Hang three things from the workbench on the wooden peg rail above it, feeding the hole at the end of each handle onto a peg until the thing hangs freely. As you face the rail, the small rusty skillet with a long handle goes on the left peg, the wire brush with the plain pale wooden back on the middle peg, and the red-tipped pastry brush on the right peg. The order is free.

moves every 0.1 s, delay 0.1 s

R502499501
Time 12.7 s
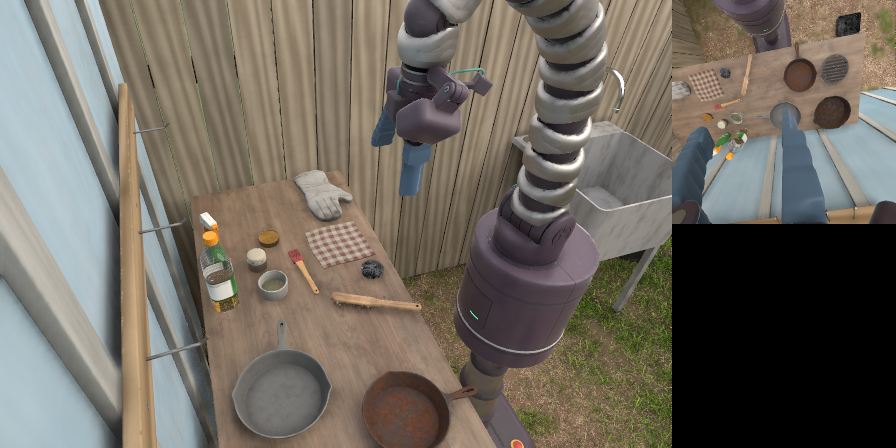C541 R530617407499600500530501405116e580545434

R505504499
R510513495500499501500
R516523489500496502500
R520532485501492503500
R522538483501490504500
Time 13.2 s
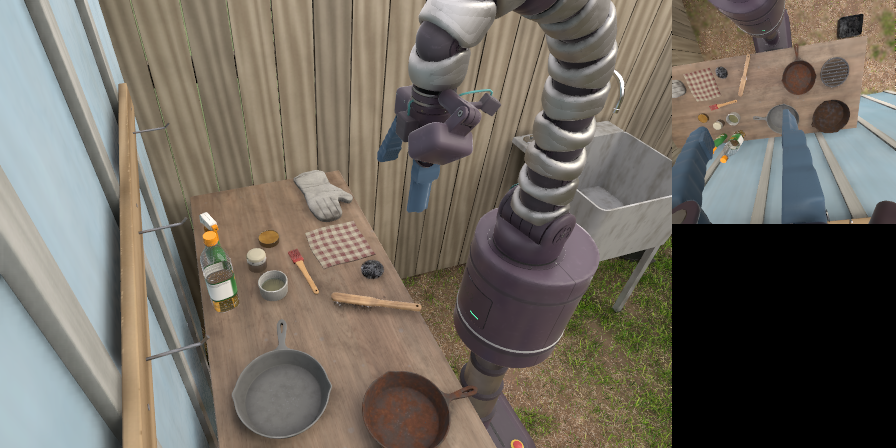C541 R535626404498600501534502406116e584545433

R523541483501489504500
R523541485501489504500
R523543485501489505500
R524544485501489505500
R523544485501489504500
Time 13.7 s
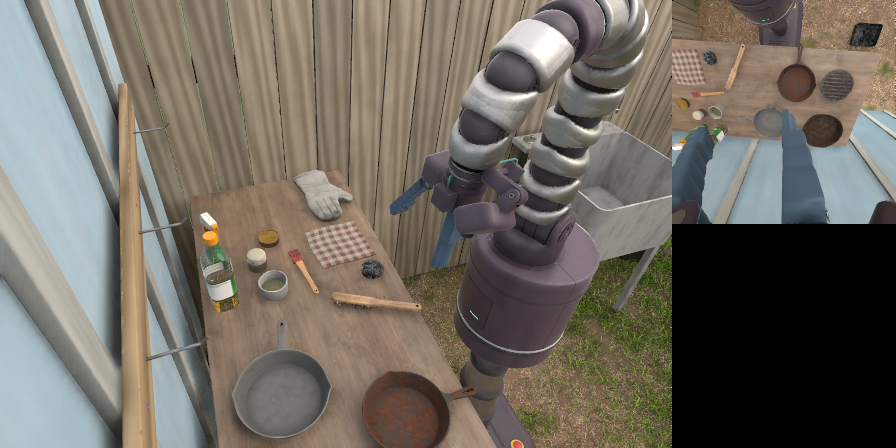C541 R546650395490599504552509415116e596551427

R521544486501489504500
R520545486502489504460
R520546487502489504460
R519546486501489504460
R518545488501489504460
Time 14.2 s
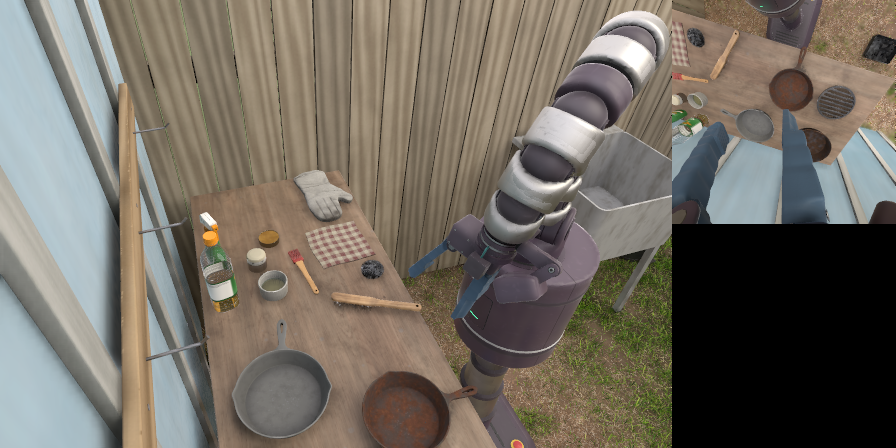C541 R557676387482598506568517428085e603561415

R517545489502489504460
R517547488502488504474e513529468
R516548489502488503500e513532466
R515549491502489503500e512534466
R513548491502489503500
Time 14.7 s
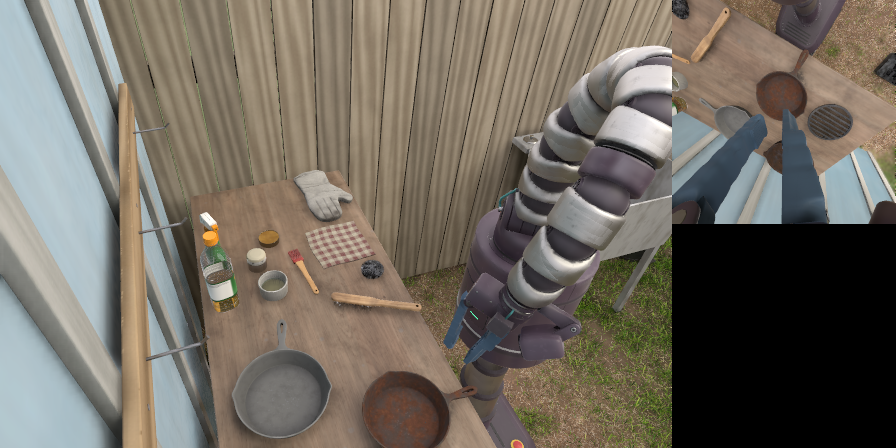C541 R565703381474596509580527446030e610577397

R511547491502489503500
R510550493503489503500
R509551495503489503500
R506551495503489502500
R503550496502490502500
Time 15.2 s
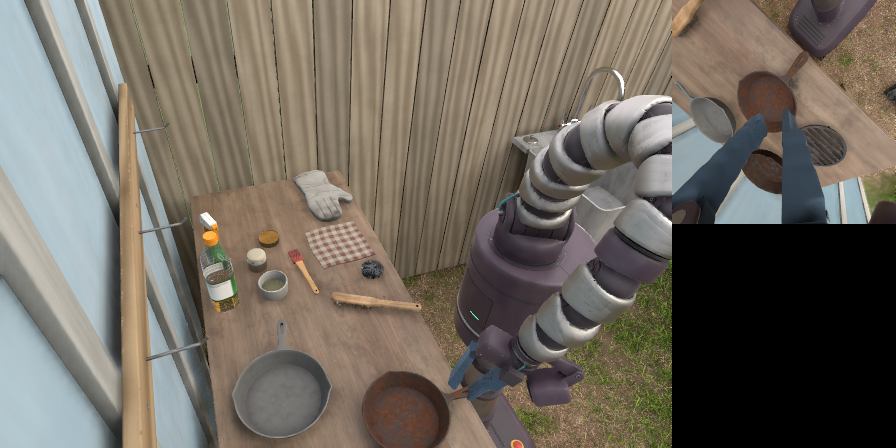C541 R570731376465593511586536465030e618601376

R500548499502491502500
R499539501501494501500
R498528501499497500500
R499515500
R500506502
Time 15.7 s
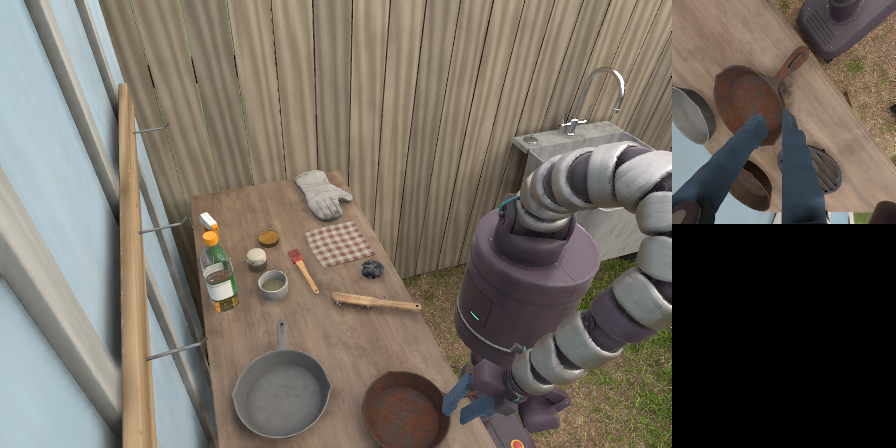C541 R569753374461592511589540476030e622625364

hold
hold
hold
hold
R501498502
hold
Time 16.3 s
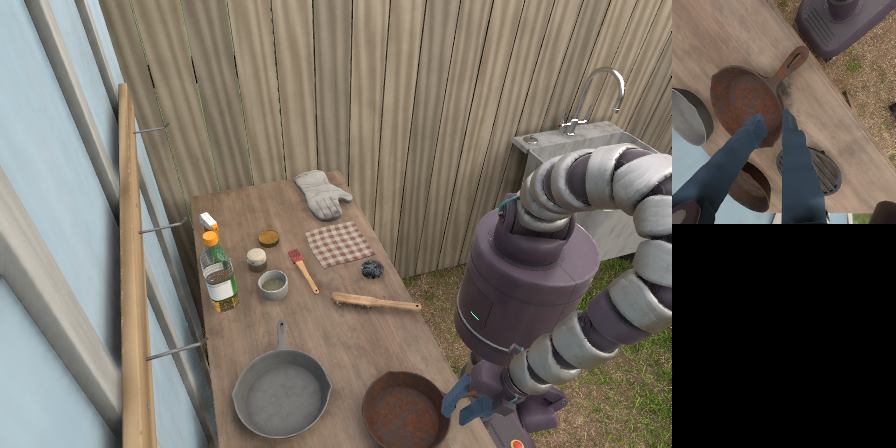C541 R569753375462592510589539476030e621627363

hold
R500500501
R497507501
R494515502
R491520502500501500500
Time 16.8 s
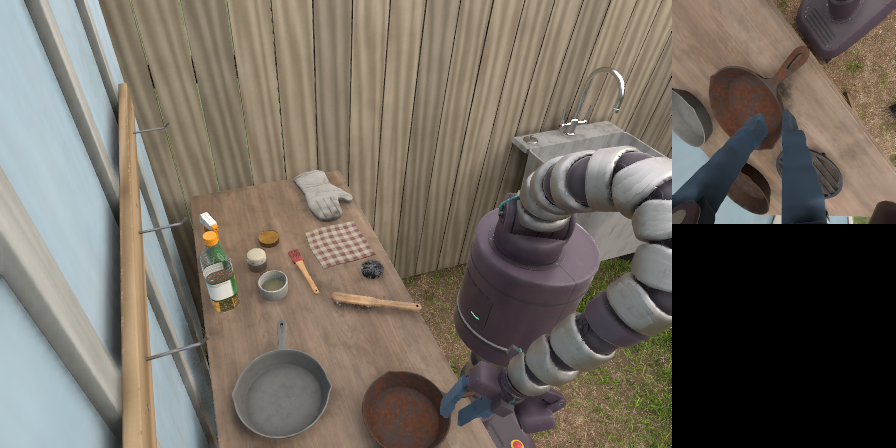C541 R568756375462592510589539476030e621628363

R489522503
R490519504
R492514503
R494510502
R496508503
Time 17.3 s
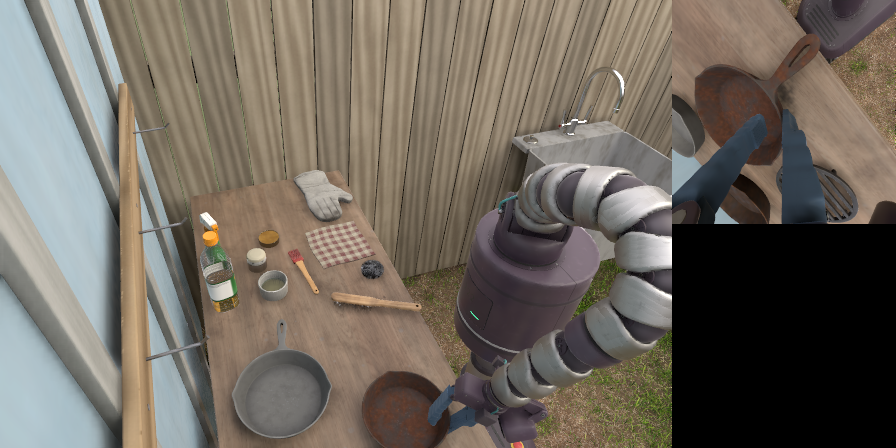C541 R563767376462592511589540476030e615640359

hold
hold
R500498501500500500470
hold
hold
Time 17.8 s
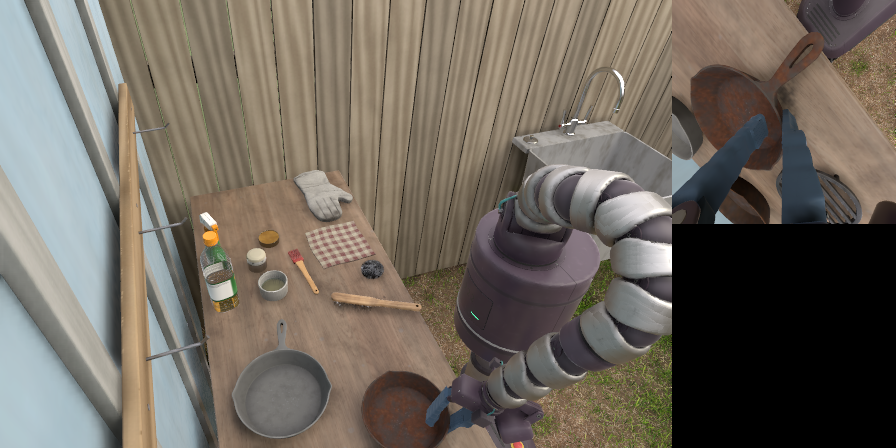C541 R562769376462592511589539476023e614643359

hold
hold
hold
R500498501500500500500
R500493501499500498500
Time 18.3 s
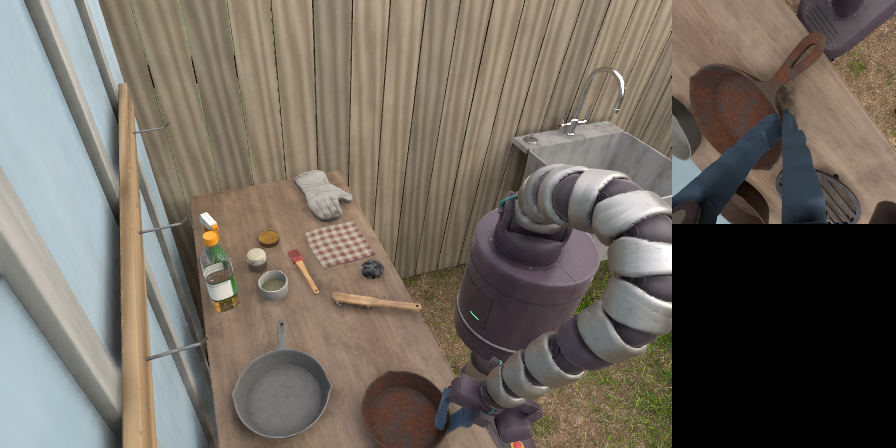C541 R562769376463592511589538476005e613642359

R501488501498501494500
R502481501497501490500
R501475500497501487500
R500471500497501485500
R498468500496501484500
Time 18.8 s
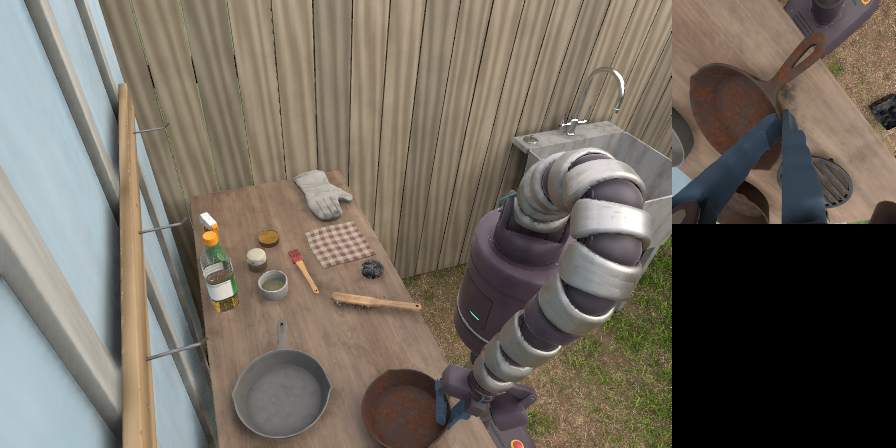C541 R562759377483598506595518475005e585624367

R495466500494501484500
R493466501495500484500
R491465501495500485500
R489466501494500486500e453482555
R490470502494500488500e465489547
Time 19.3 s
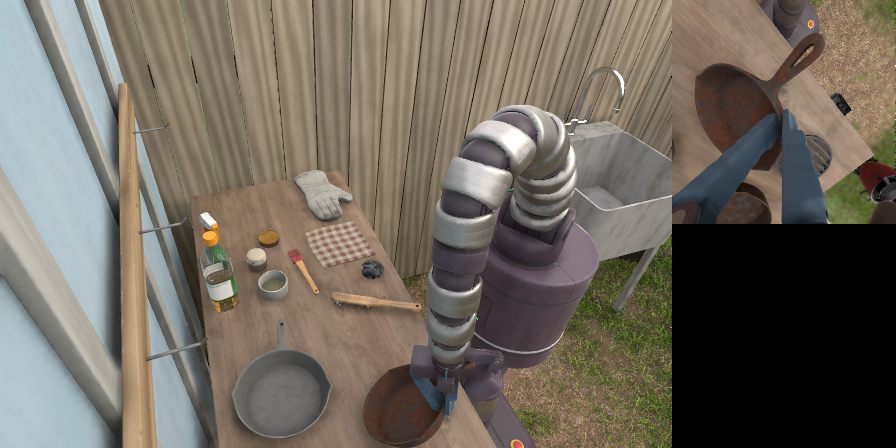C541 R560744377515599498595485474006e551611392

R491475503496500491500e475494538
R493480503497501494500e485496527
R493481502498501497500e492496517
R497487502e499495506
R498492501500500502500e502495498
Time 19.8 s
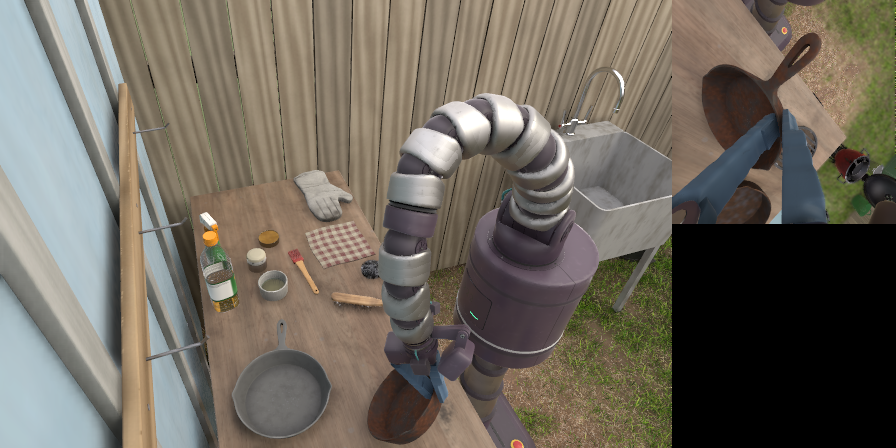C541 R556734378534594492590466475007e536609413

Re503497496
R499495501
R499494501501500503500
R499486501501502503500
R500477501502505503500
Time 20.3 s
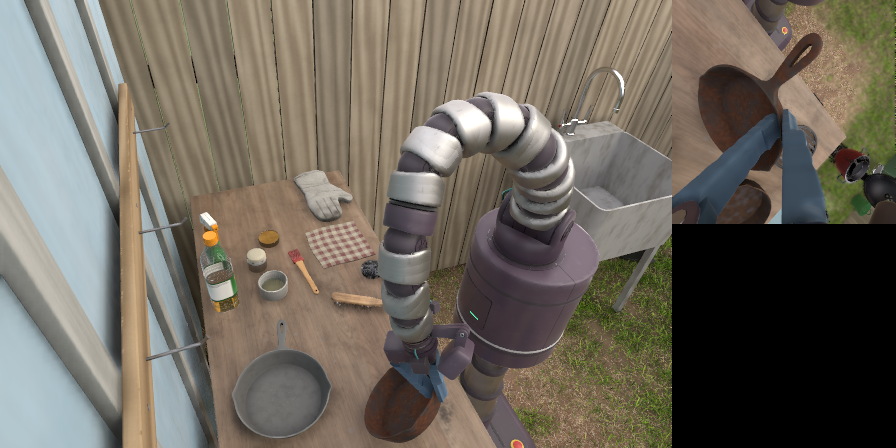C541 R556733378533594492591466475006e536609413

R499471501503509501500
R499470501503512499500
R497471500503515499500
R496470500503517499500
R496470500504518498500
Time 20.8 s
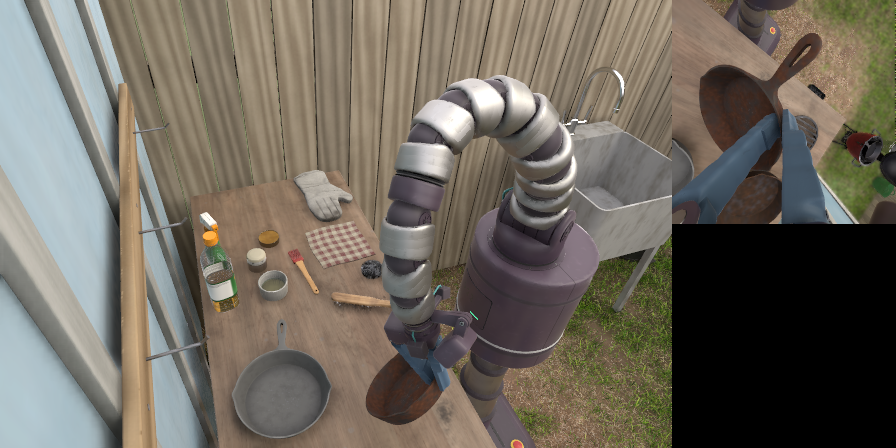C541 R555718377534593488580465451006e540597419

R496472500504518498500
R494472500503517498500
R493471500503517498500
R492471499503517497500
R492472499503517496500
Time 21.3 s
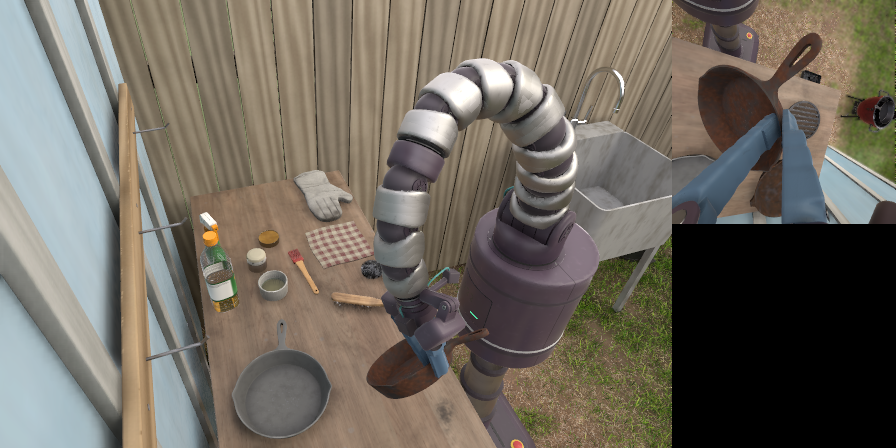C541 R551705377535591480555462426006e542589427

R489473499502518497500
R489473499502518497500
R488473500502517496500
R486473499501517495500
R484475497500517496500
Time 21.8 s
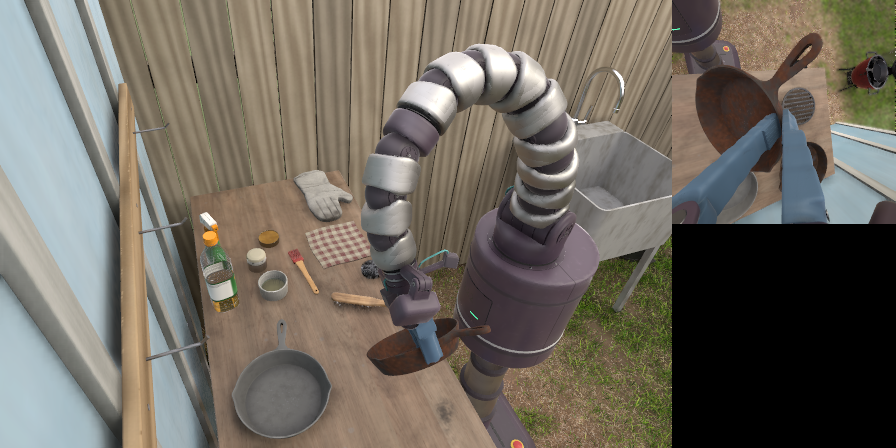C541 R546693375535589470526460412005e543584434

R484475497500518496500
R483475498500517496500
R482476497500517495500
R480477497500518495500
R480479497499518496500
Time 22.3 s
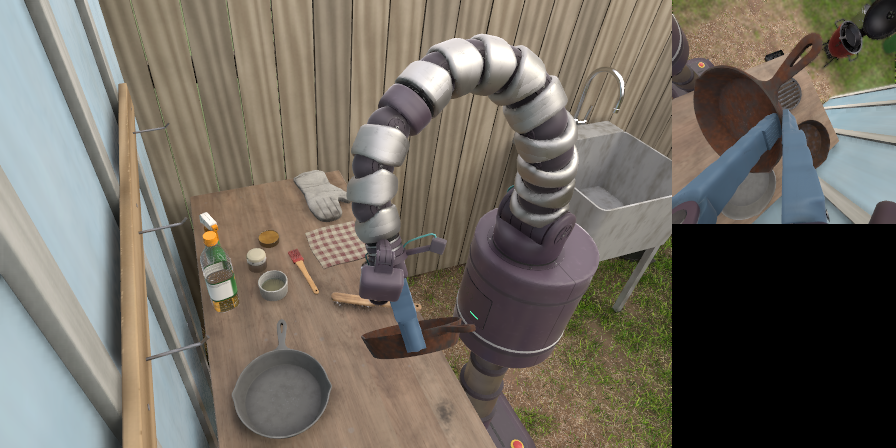C541 R534681373529584454488456411005e544580444

R480479497498517496500
R478479497497517495500
R477480496497517495500
R476481495497518496500
R477482496498517496500
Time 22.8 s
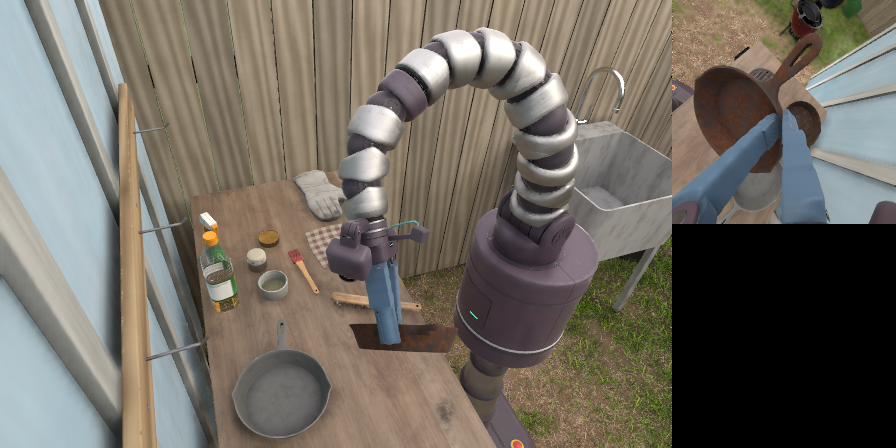C541 R522672369516578440458450424005e545579451

R475482496497518496500
R474483496496518497500
R476483496496517497500
R475483496496517497500
R474484495495517497500
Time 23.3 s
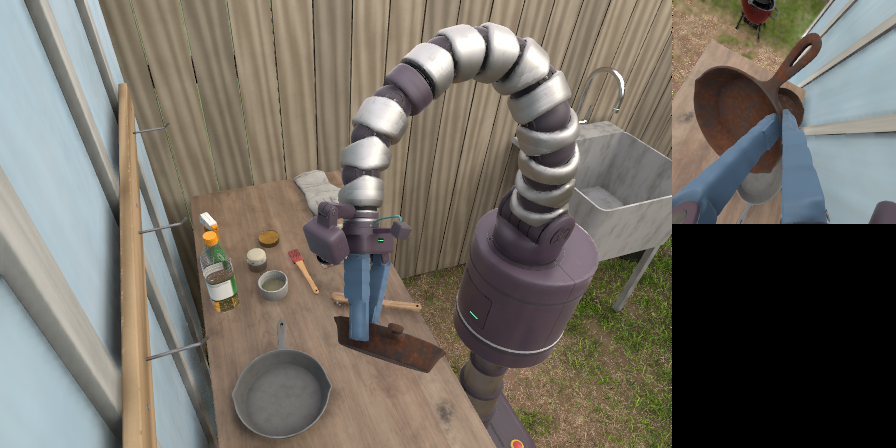C541 R509666366498573431436446445005e547578455

R473485495495517498500
R473485496495517498500
R474487495495517499500
R473488495495517500500
R475488495495516499500
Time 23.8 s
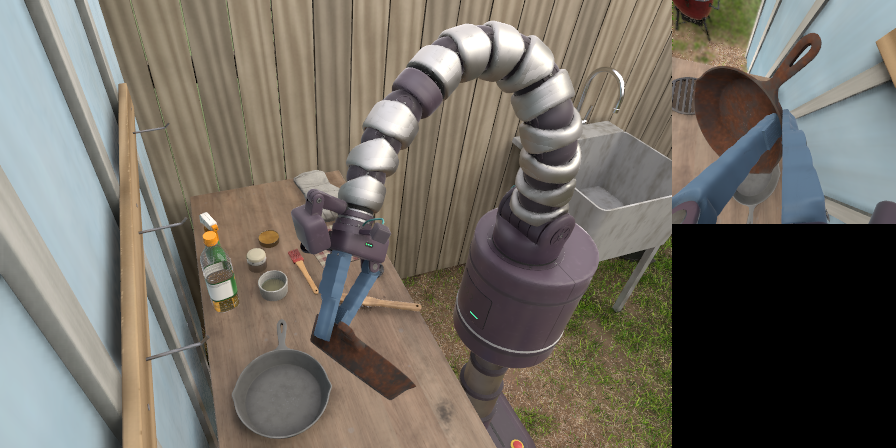C541 R493660363471564429423440476005e550578455

R473487495495516499500
R473489494496517500500
R473490494496517501500
R473490494495516502500
R473490494495516502500
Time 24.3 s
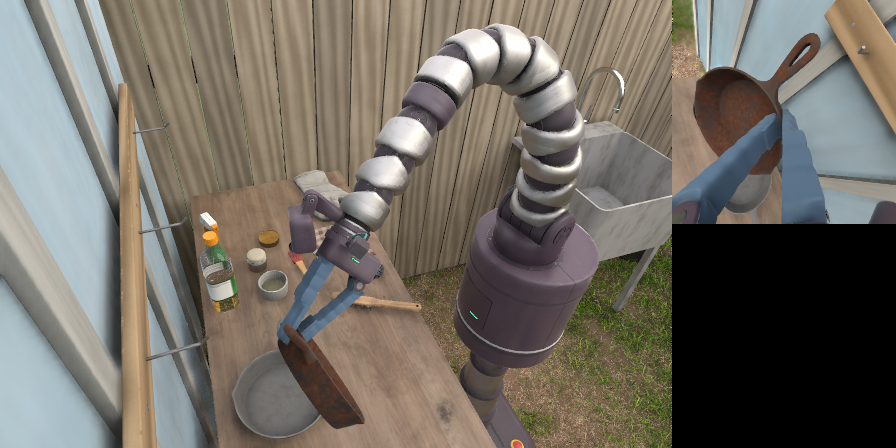C541 R477656359446557438424436508005e552578446

R473491493496514501500
R474491492497511501500
R476490494498507501500
R482489496498503501500
R492491499
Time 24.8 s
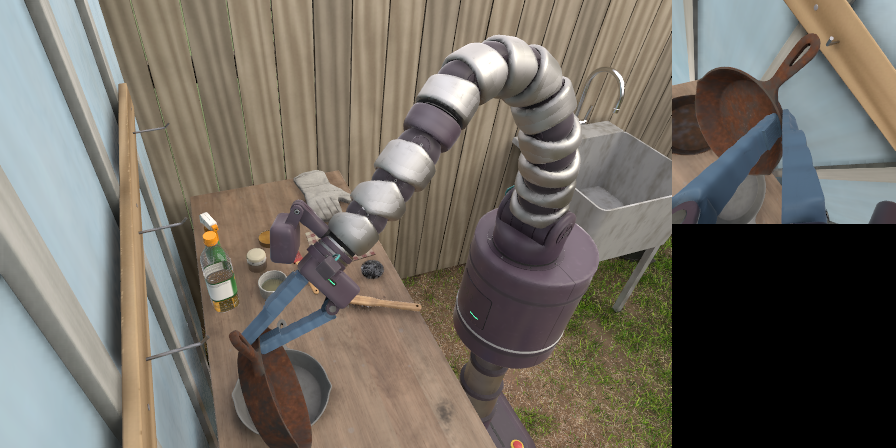C541 R462654354432553449430434525005e550579430

hold
hold
R503495501498500499500
R500494501
R498490500496499499500
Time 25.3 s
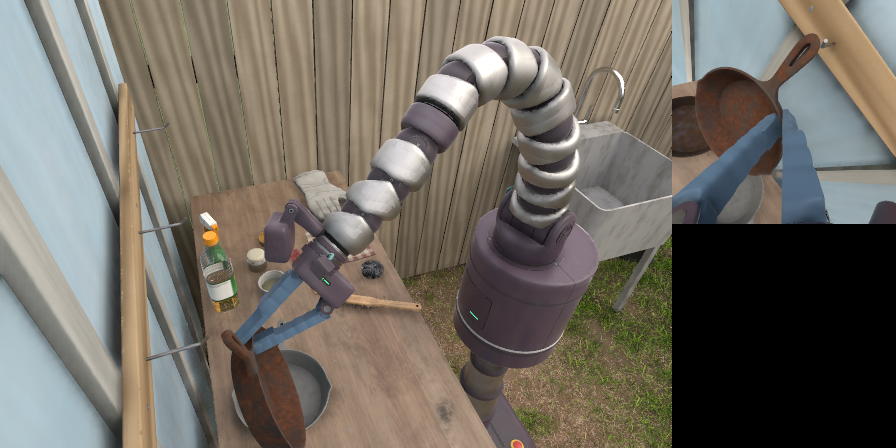C541 R461653354431552449431433526005e550579428

R495485500495498499500
R491481502495498500500
R492482500495498501500
R493487499496498501500
R495493500
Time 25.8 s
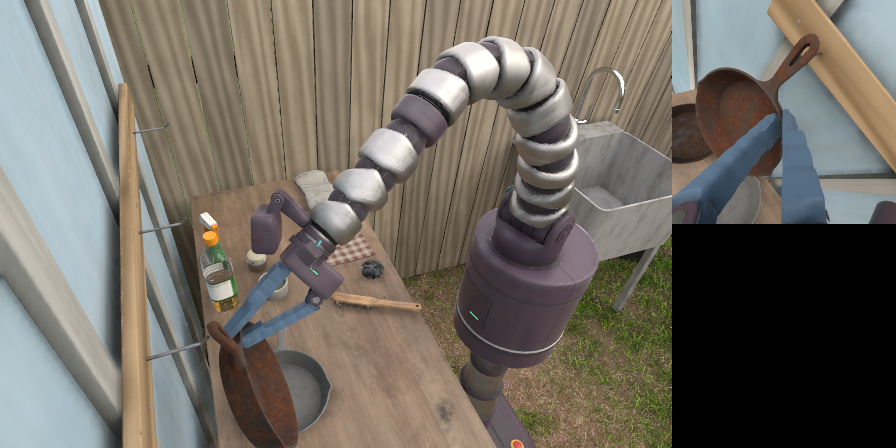C541 R457648353433550445429434526005e547578431

R499496500
hold
R502495501497500498500
R501495502496500498500
hold
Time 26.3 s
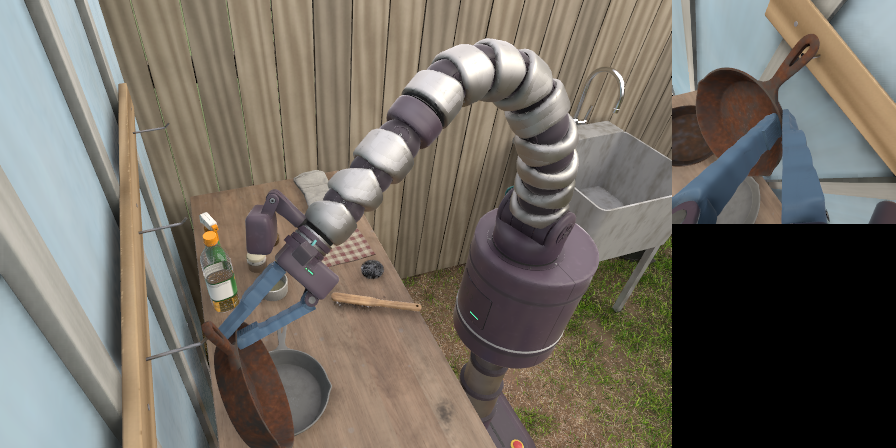C541 R456648352434550443428435526005e545579431

hold
hold
hold
R501494502
R502494502
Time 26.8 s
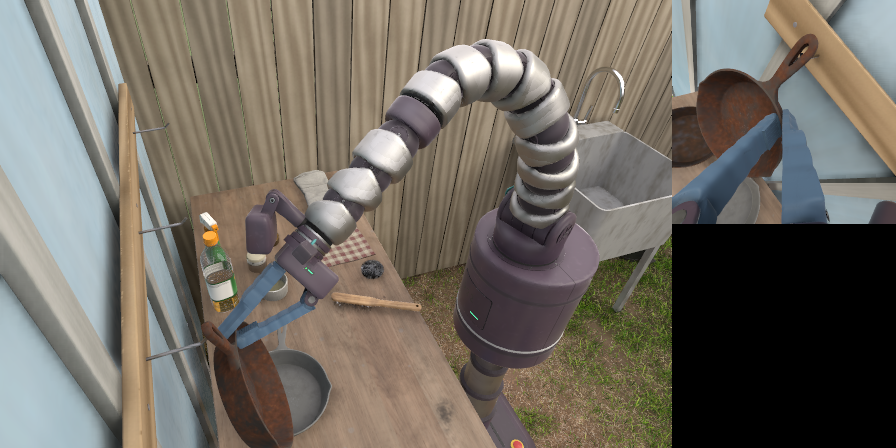C541 R455648352434548443429435527005e545580433

R502495502498500498500
R501495502
hold
R502495501497500499500
R502496502
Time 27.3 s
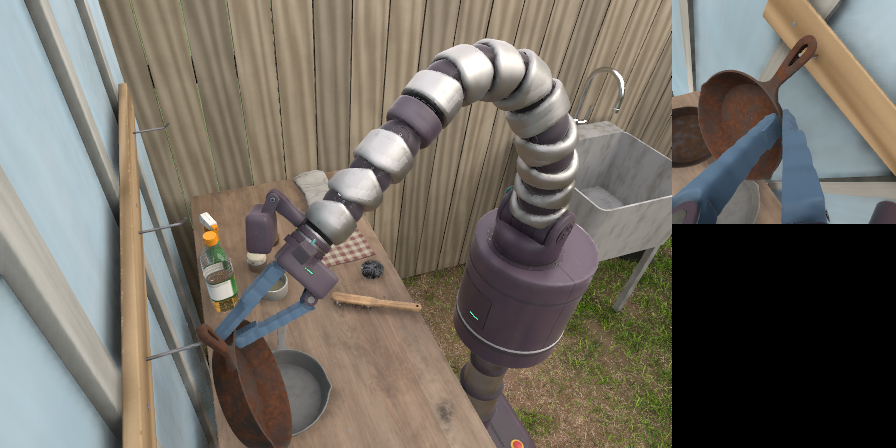C541 R456648352434549443428436527005e545579432

R500498503
R500501501
R499500500497499499500
R498500500
R496500501498500499500
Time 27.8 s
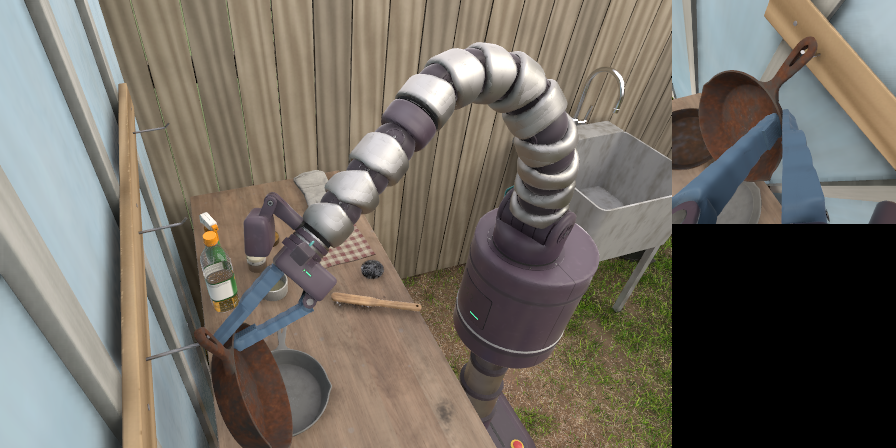C541 R455649352435549441428437527005e543582434

R496500500
R497499499497499499500
R495498499496499500500
R492497498496499503500
R491499497496499505500
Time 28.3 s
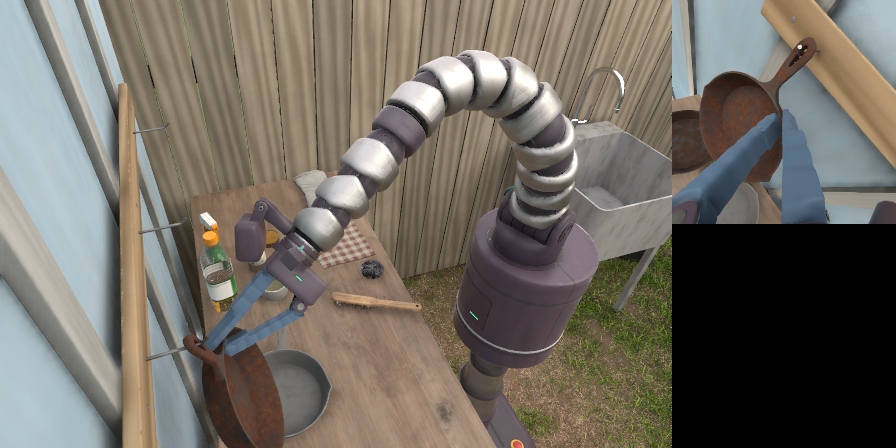C541 R451651350435546440429435528005e540586435

R490500497495499505500
R490499496495499506500
R490499496495500506500
R494502498
R499502501498501502500
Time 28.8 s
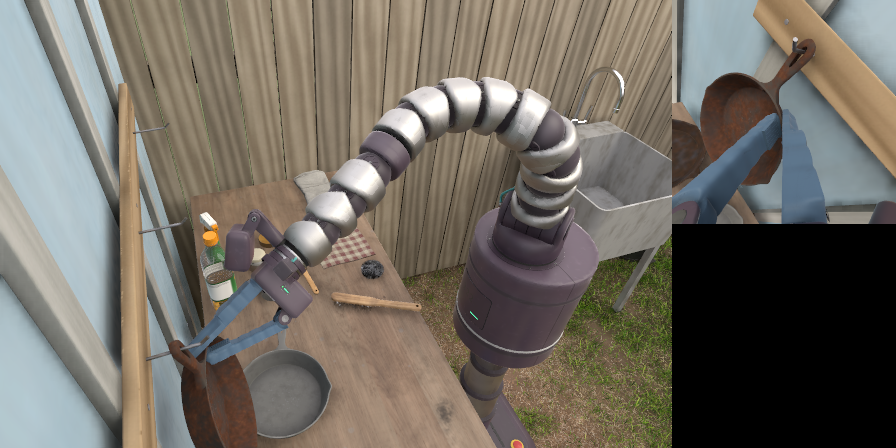C541 R444651347432534436436429530005e535602440

hold
hold
R501502503502501500524
hold
R502501501500501500500
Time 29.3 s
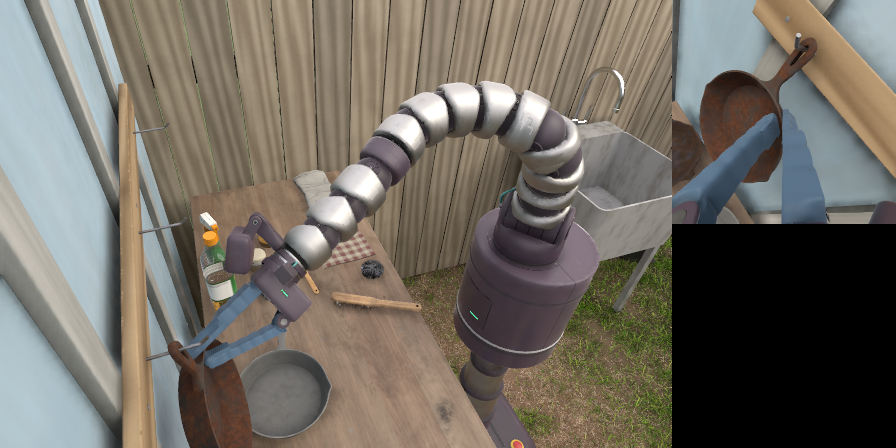C541 R444652348431534436438428530016e534605440

hold
R503498501
R507493507
R514489515
R524490524501499499500e509482527
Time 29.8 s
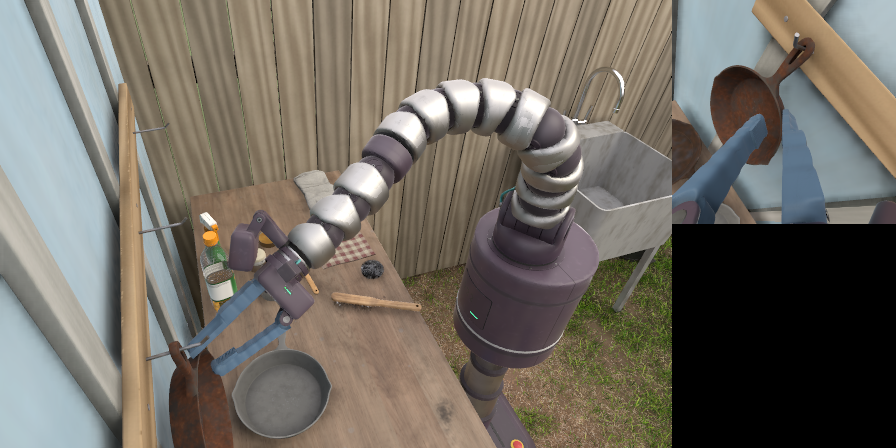C541 R445651350430533437438428531030e535604442

R531493531502498499500e515478533
R534500535508496498500e519469527
R535508537514495496500
R534513537517494494500
R531516537518493494500
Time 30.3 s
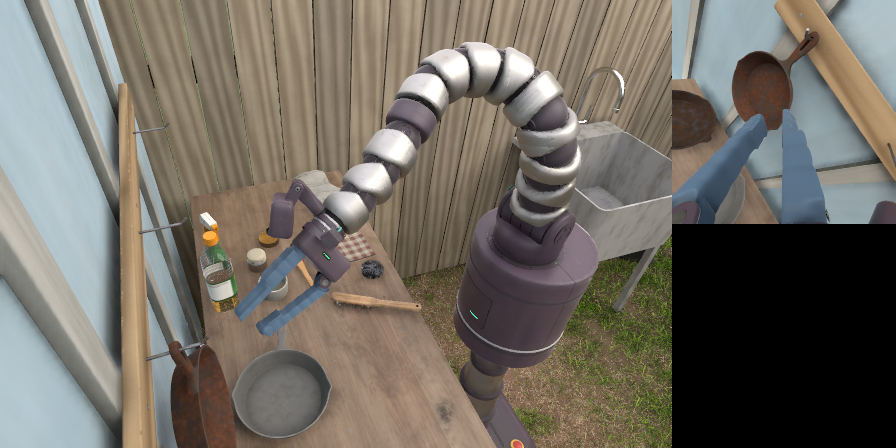C541 R462652368432543440436425519030e545591456

R530520538519492493500
R528521538519493493500
R528521537518493493500
R529523537518492493500
R528524537518491493500
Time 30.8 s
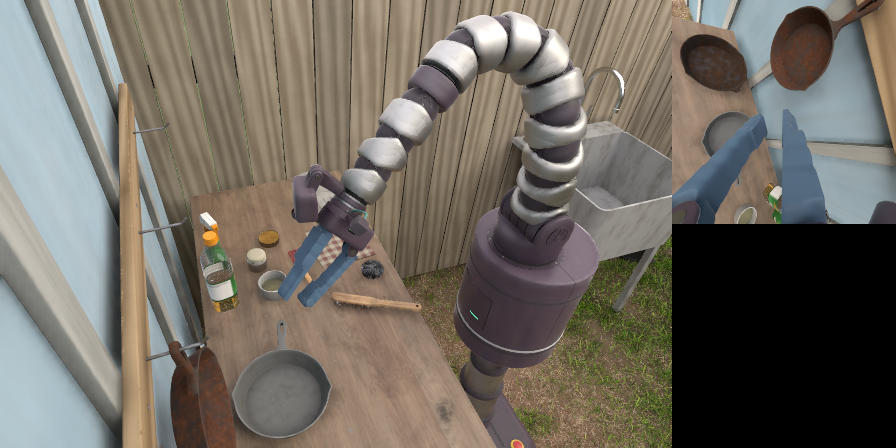C541 R477663389444566450430430487030e557575456

R528526537518491493500
R528527536517491492500
R527527535516491492509
R527529536516490491500
R527529536516490491500
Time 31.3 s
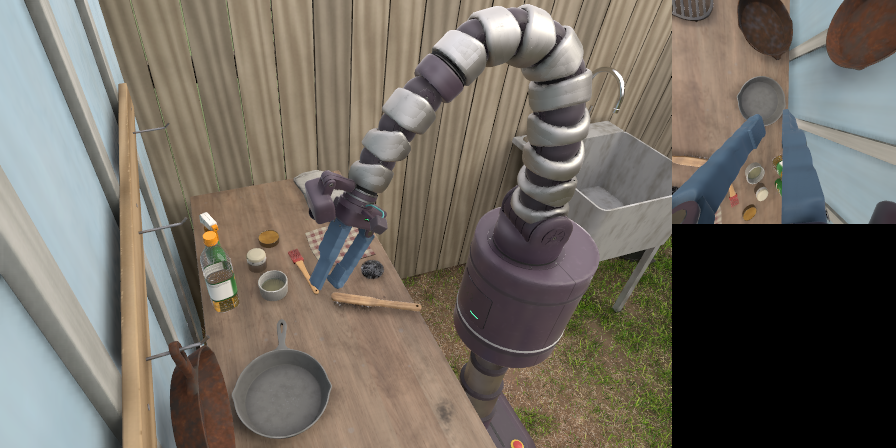C541 R491677408460584464428446456039e561571456

R527530535516490491500
R527530534515489491500
R527531534515489490500
R525531534514489490500
R525531533514489490500
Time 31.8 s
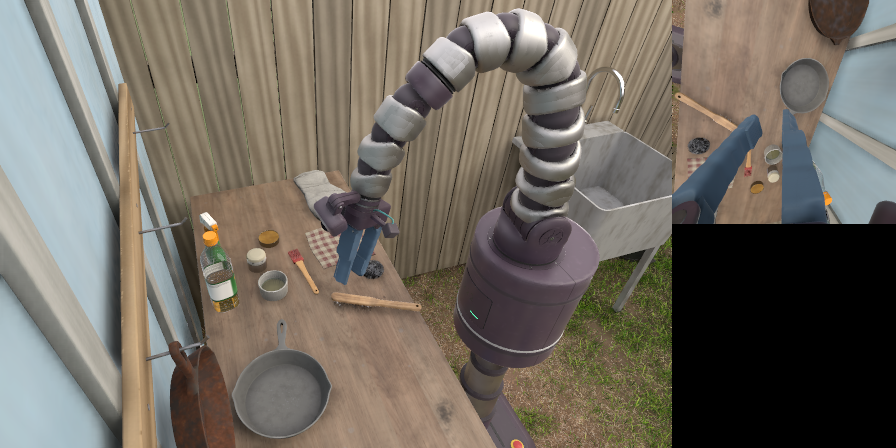C541 R504694427479596482433472431039e557573454

R526532532513488490500
R526534532512488490500
R526535532511488491500
R525536531508488494500
R524539530505487497500
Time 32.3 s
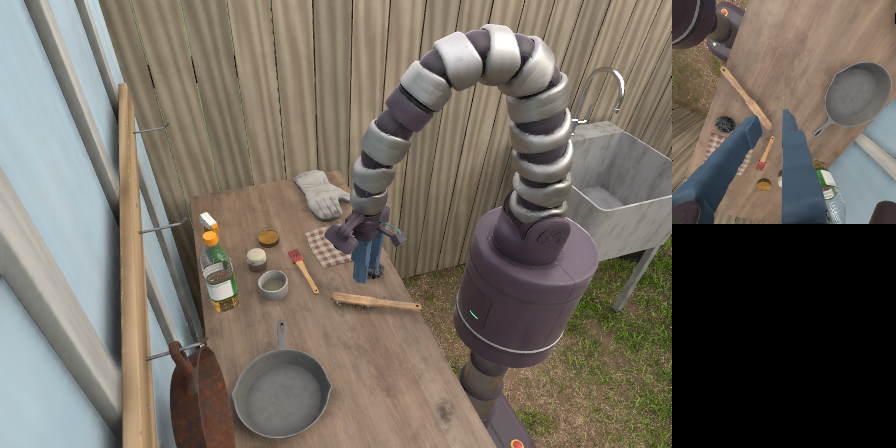C541 R516713444498600499448498415039e547582451

R523540529502487499500
R522541526501487500500
R522542523501487500500
R520543520501487500500
R520543516501489500500
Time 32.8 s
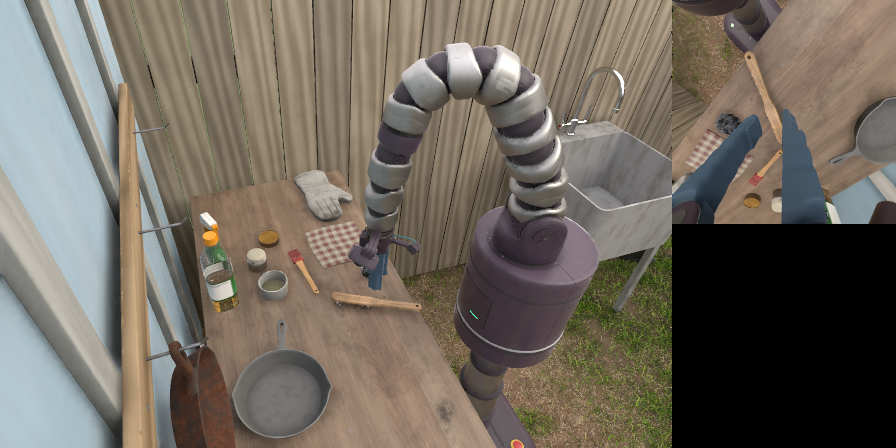C541 R527737459500600501471501404039e538598460

R518541512501491501500
R512532507501495501500
R508523503501498501500
R505511500
hold
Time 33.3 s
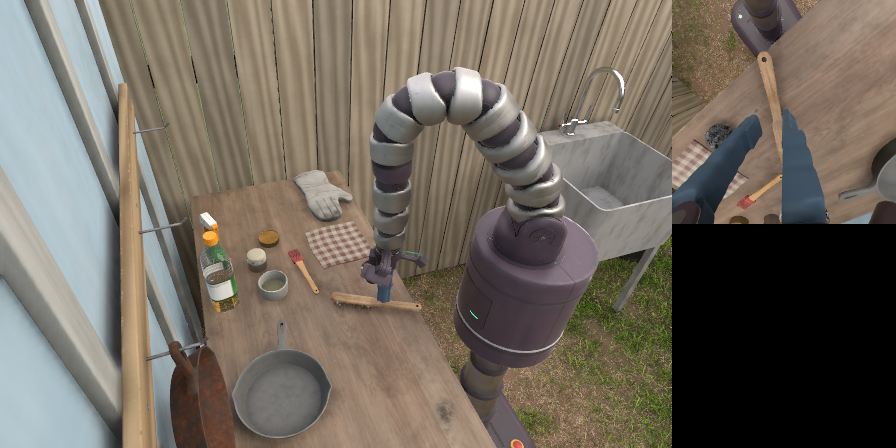C541 R534756464501600501482501402039e529618461

hold
hold
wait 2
R502499500
R502500499
hold
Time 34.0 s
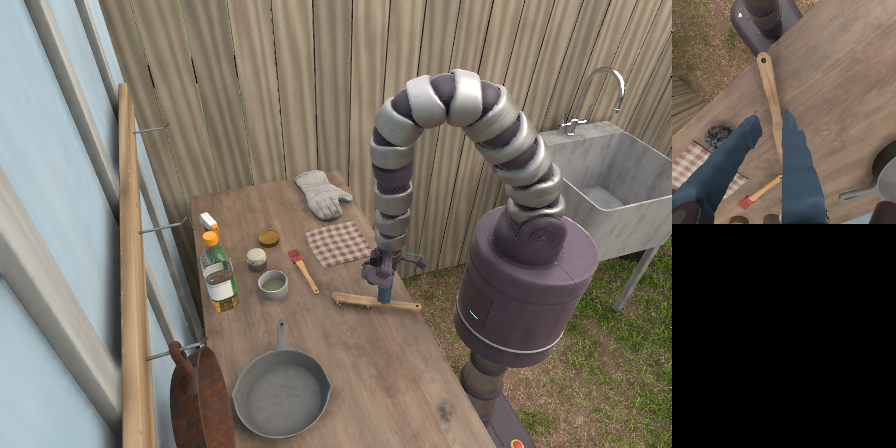C541 R534756463500600502482502402039e529619459

hold
hold
R500508501499499500500
R500517503498499500500
R500521503
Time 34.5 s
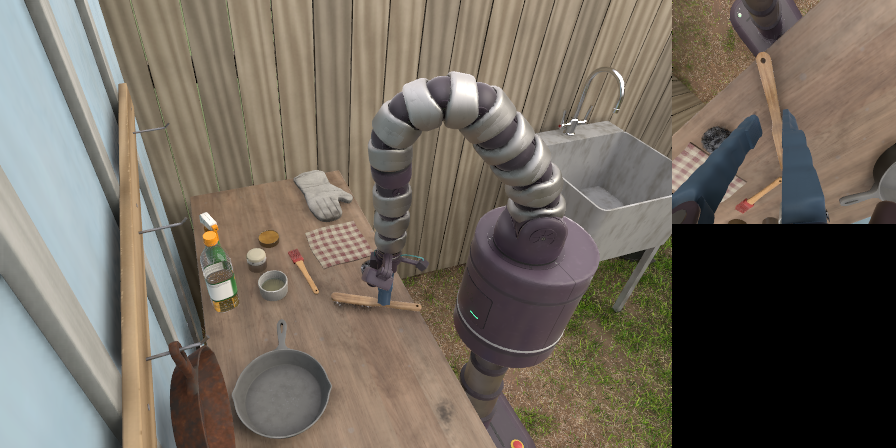C541 R534759463501600501483501402039e528621460

R500520502
R500516500
R501510500
R502504500
hold
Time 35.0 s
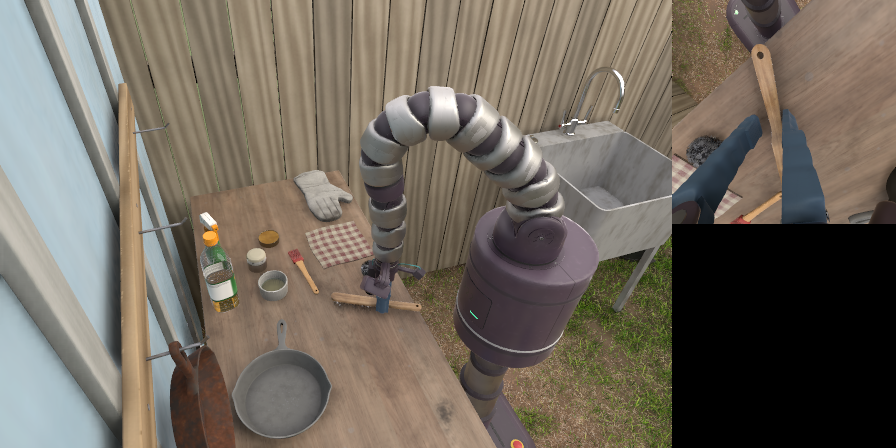C541 R533768464501600500483500402039e523631462

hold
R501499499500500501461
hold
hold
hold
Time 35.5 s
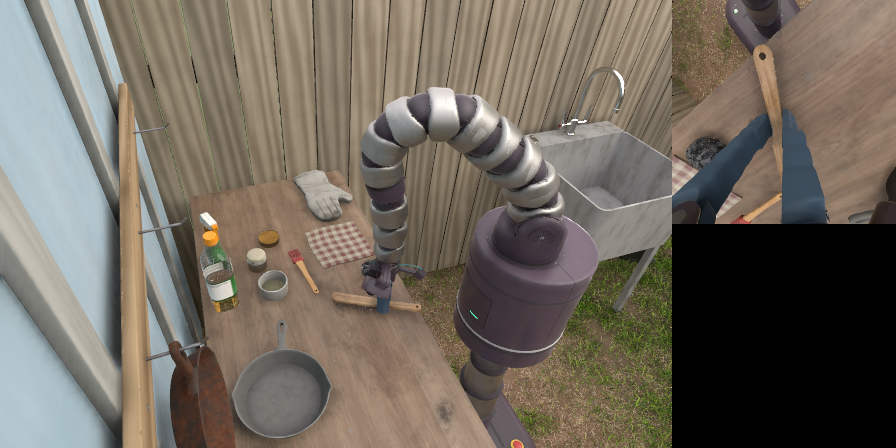C541 R534768464500600500483500402021e523632461

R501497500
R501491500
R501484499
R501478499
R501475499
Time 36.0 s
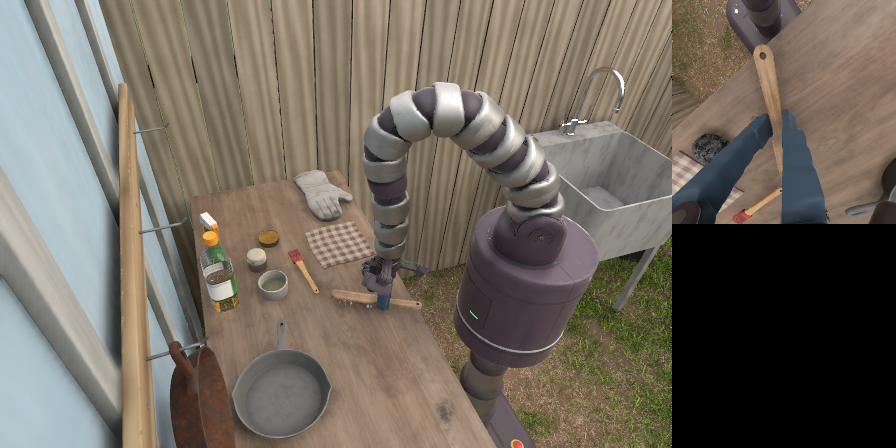C541 R534764464499600500483500402021e525629461

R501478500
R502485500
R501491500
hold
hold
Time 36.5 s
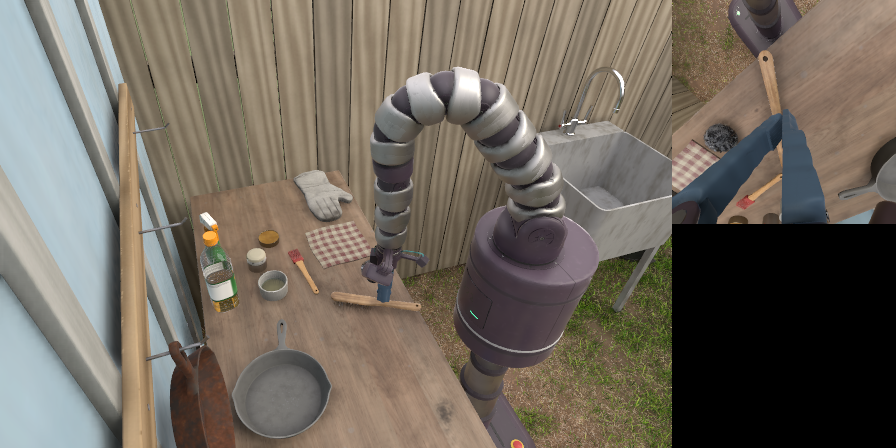C541 R533756464499600500483500402000e529618463

R502499499
R501499499500500500539
R501502498
R501503498
R501501499
